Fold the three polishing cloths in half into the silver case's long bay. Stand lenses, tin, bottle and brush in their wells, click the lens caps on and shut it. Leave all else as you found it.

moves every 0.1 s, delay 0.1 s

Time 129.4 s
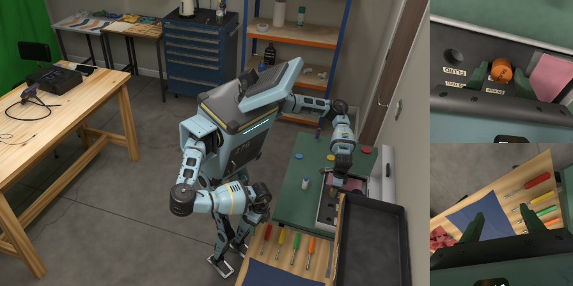C539 R548806479500600500559500581070e473742464 L657834557500600500535500594052e663754629

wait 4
L500490500
L499481501
L498477502
L495478503
L489477506
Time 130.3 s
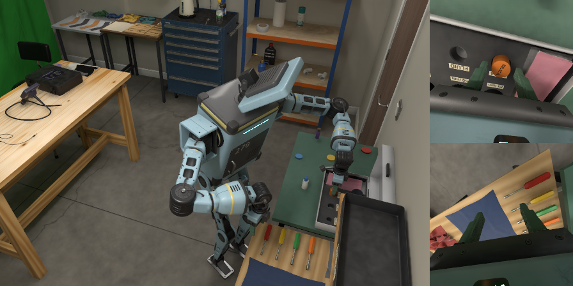C539 R548806479500600500559500581070e473742464 L656827557500600500535500594052e664751631

L481480510
L475485513
L472489515
L470494516e500496510
L470497516e500497508
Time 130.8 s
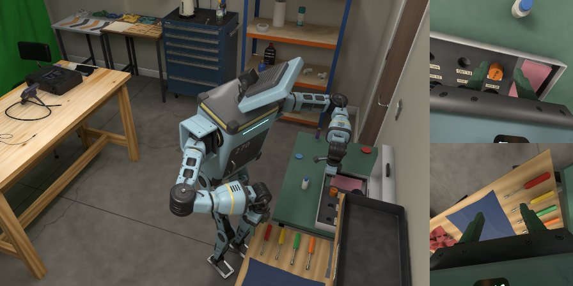C539 R548806479500600500559500581070e473742464 L646818562500600500535500594052e664748636

L471498515e500499506
L472499515
L475501513
L478504511
L482509509
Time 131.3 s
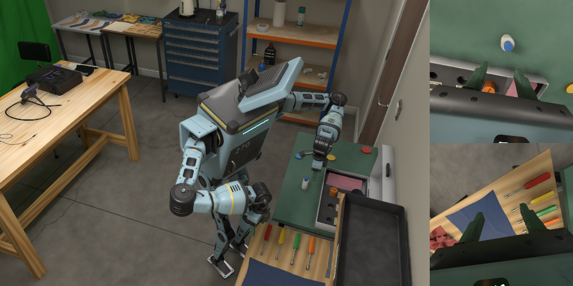C539 R548806479500600500559500581070e473742464 L631817570500600500535500594052e664748638

L486513507
L492509504
L497503502
hold
hold
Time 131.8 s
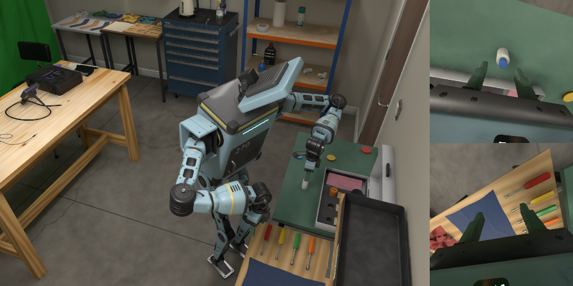C539 R548806478500600500559500581070e473742464 L625821573500600500535500594052e663751638

L499506501
L498512502499500500497
L498516503
L499517502500500500500
L499518501
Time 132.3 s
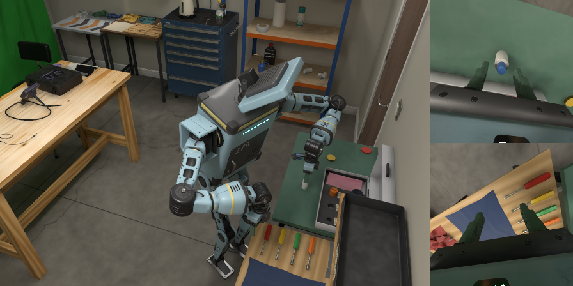C539 R548806479500600500559500581070e473742464 L624827574500600500535500594049e663754639

L500518500e500505496
L500517500
L500514499
L500508500
hold
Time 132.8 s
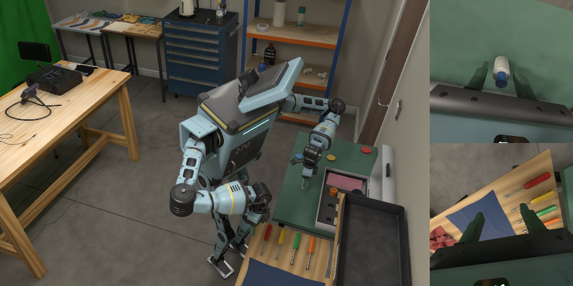C539 R548806479500600500559500581070e473742464 L624835574500600500535500594049e663757637

hold
hold
L500500500500500500497
hold
L500500500500500500497
hold
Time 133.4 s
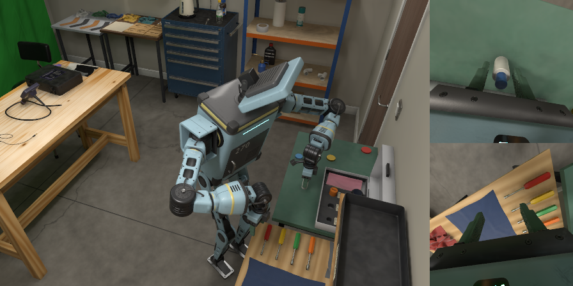C539 R548806478500600500559500581070e473742464 L624835574500600500535500594043e663757637

L500500500500500500497
hold
L500500500500500500497
hold
L500500500500500500497
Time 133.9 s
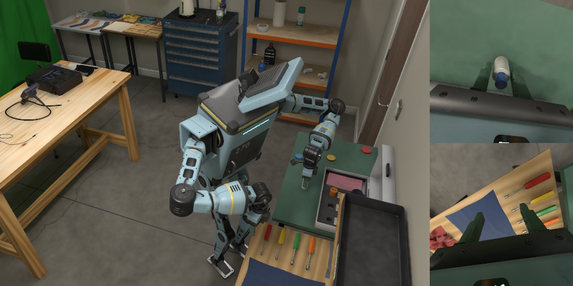C539 R548806478500600500559500581070e473742464 L624835574500600500535500594037e663757637

hold
L500500500500500500497
hold
L500500500500500500497
hold
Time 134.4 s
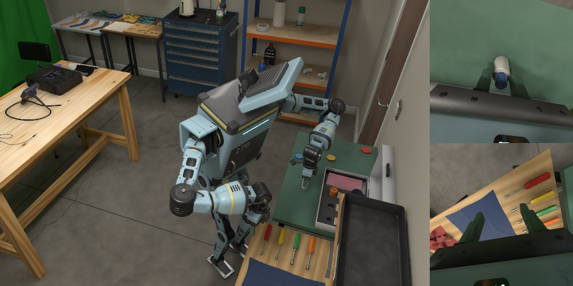C539 R548806479500600500559500581070e473742464 L624835574500600500535500594029e663757637

L500500500500500500497
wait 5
L500490499
L501481499
L502478497
L503480495
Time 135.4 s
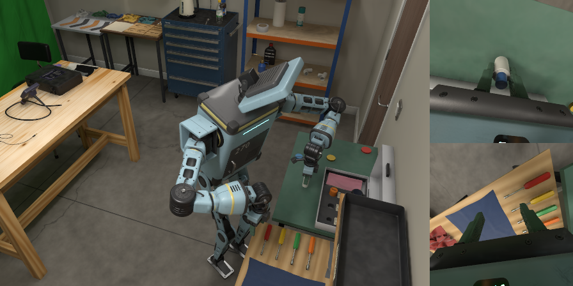C539 R548806478500600500559500581070e473742464 L624830574500600500535500594029e663755638

L507482487
L512484481
L516486474
L518487470e501491480
L519490469e501492478
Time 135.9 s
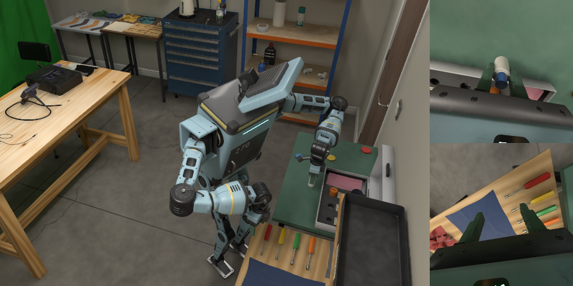C539 R548806479500600500559500581070e473742464 L630821565500600500535500594029e664751634

L518493470e500495479
L517496471
L517495471
L516497473
L516497474
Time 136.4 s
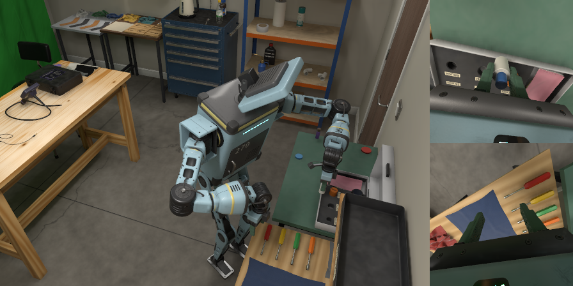C539 R548806478500600500559500581070e473742464 L640818547500600500535500594029e663749620

L515498475
L514499478
L514502481
L513504485e497499488
L507503491
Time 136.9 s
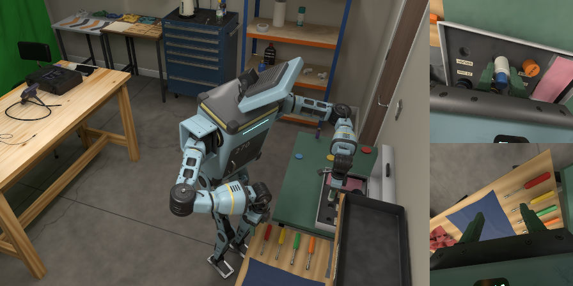C539 R548806478500600500559500581070e473742464 L648819536500600500535500594029e662750611

hold
hold
hold
L500508501
L500515501
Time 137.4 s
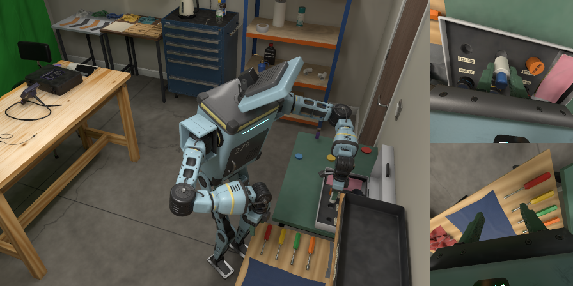C539 R548806479500600500559500581070e473742464 L649819536500600500535500594029e662749610

L500517500
L500514500
L500510500
L500506500
hold
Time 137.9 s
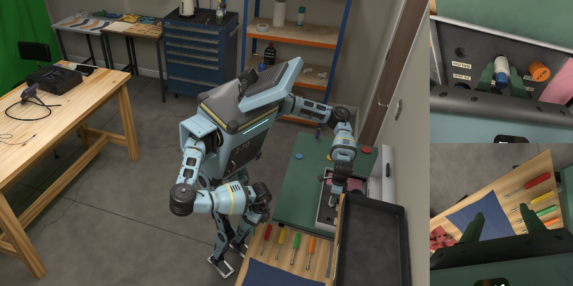C539 R548806479500600500559500581070e473742464 L649826536500600500535500594029e661753610

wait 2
L500501500
L500503500
L500504500
L500504500
L500504500
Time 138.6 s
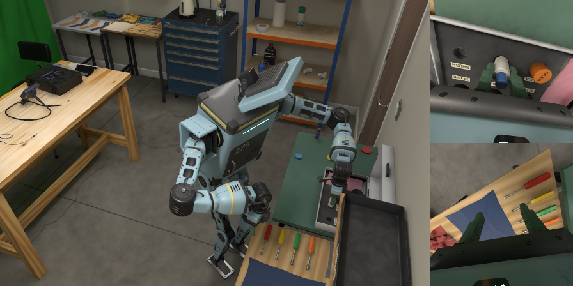C539 R548806478500600500559500581070e473742464 L649828536500600500535500593029e661754610

L500505500
L500505500
L500505500
L500504500
L500504500
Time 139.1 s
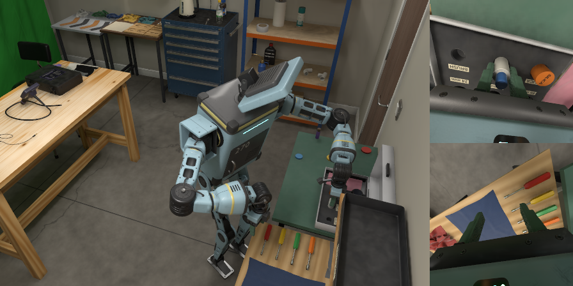C539 R548806478500600500559500581070e473742464 L649830536500600500535500594029e660755609

L500504500
L500505500
L500505500
L499504500
L500504500
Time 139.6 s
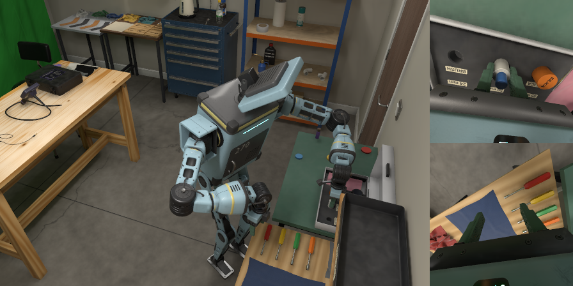C539 R548806478500600500559500581070e473742464 L649833536500600500535500594029e660757609

L500505500
L500504500
hold
L500500500
hold
hold
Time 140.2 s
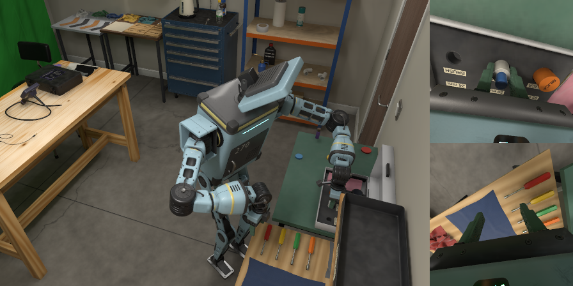C539 R548806478500600500559500581070e473742464 L649834536500600500536500593029e660757609

hold
hold
hold
L500500500500500500519
hold
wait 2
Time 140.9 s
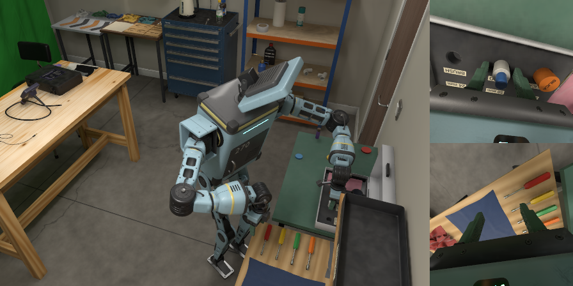C539 R548806478500600500559500581070e473742464 L649834536500600500536500593048e660757609

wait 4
L500486500
L500473500500500501500
L500468500
L499472503
L497475513
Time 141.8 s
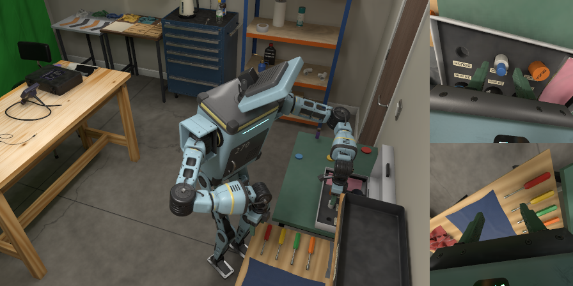C539 R548806479500600500559500581070e473742464 L649824536500600500536500593048e661754610

L495479525
L496486535
L497492540e505491536
L499498541501500500500
L501500542
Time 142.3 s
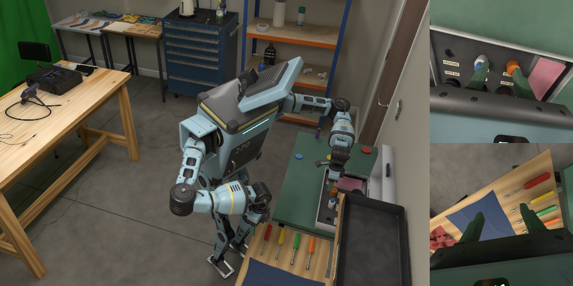C539 R548806479500600500559500581070e473742464 L647815552500600499535501593048e664749624

L502501544
L503501545
L505501547
L506501548
L507500549
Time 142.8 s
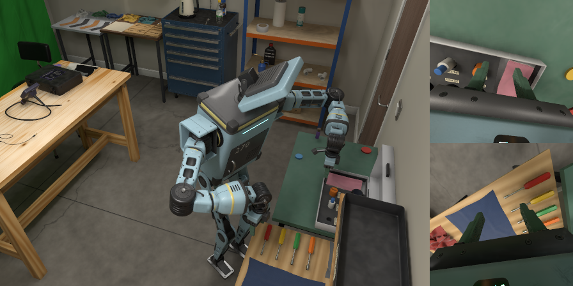C539 R548806479500600500559500581070e473742464 L648816578500600500535500594048e661746653

L508501551
L508501552
L508501552
L509501551
L509501551
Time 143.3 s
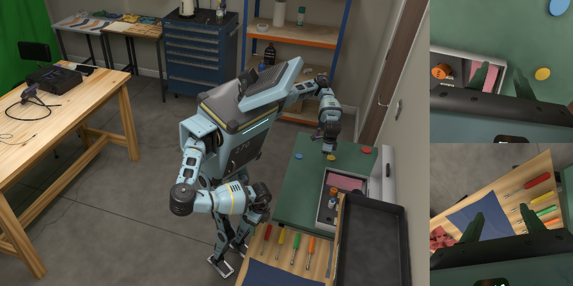C539 R548806479500600500559500581070e473742464 L653816606500600500535500594048e647742680

L508500550e464491542
L508501550
L508501549
L507501549
L507501548
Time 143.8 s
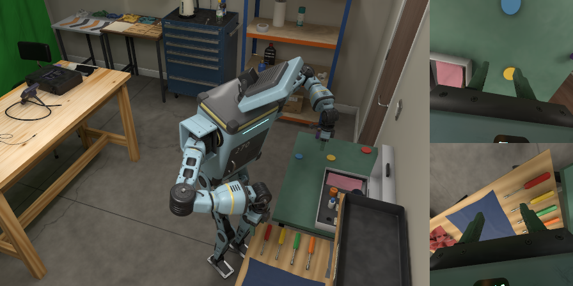C539 R548806479500600500559500581070e473742464 L656816630500600500535501594048e631738697

L507501547e465493520
L508501546e467495517
L508501544e471495513
L508501543e475494510
L507502541e479495508
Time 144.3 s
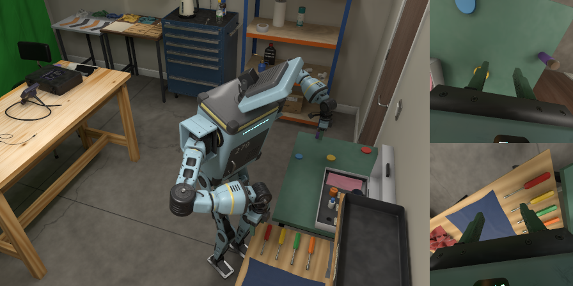C539 R548806479500600500559500581070e473742464 L660817657500600500535500594048e610733708

L507502538e482496506
L507502536e485497505
L507503533e489499503
L508504531e492500503
L507509528e496502501
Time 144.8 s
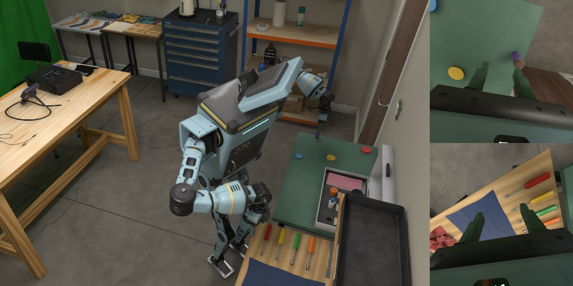C539 R548806478500600500559500581070e473742464 L664818674500600500535500594048e604731710

L506511524
L503509514
hold
L500500500
hold
L500501500500500500497
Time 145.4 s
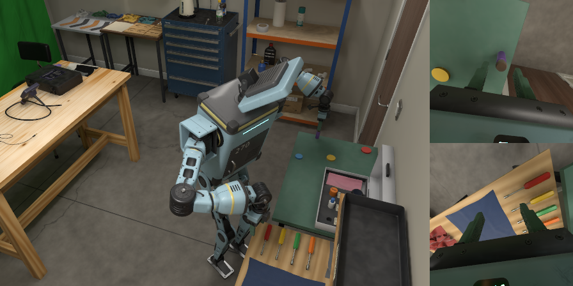C539 R548806478500600500559500581070e473742464 L666822682500600500535500594048e603732710

L501505500
L501510500
L501515500
L500517499
L500518500
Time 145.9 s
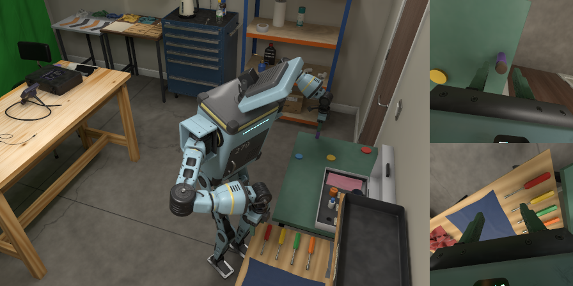C539 R548806478500600500559500581070e473742464 L666826682500600500535500594045e605733710

L500517500
L500515500e505507499
L500513500
L500508500
hold
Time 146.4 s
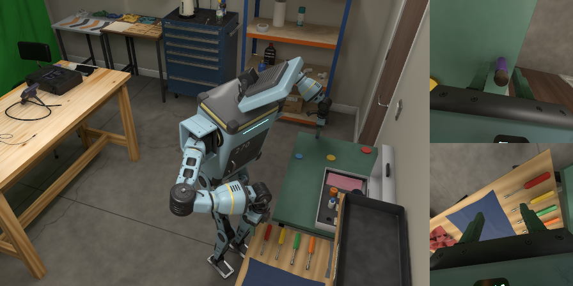C539 R548806478500600500559500581070e473742464 L666835682500600500535500594045e608736709

hold
hold
L500500500500500500497
hold
L500500500500500500497
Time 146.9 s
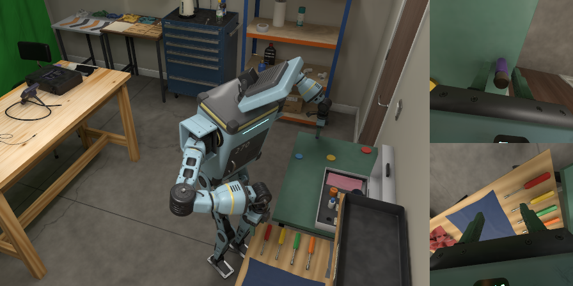C539 R548806479500600500559500581070e473742464 L666835682500600500535500594042e608736709

hold
L500500500500500500497
hold
L500500500500500500497
hold
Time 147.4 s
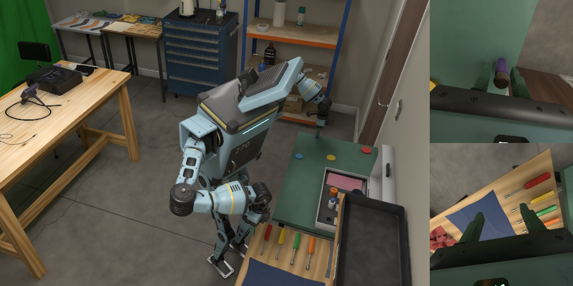C539 R548806479500600500559500581070e473742464 L666835682500600500535500594033e608736709

L500500500500500500497
hold
L500500500500500500497
hold
L500500500500500500497
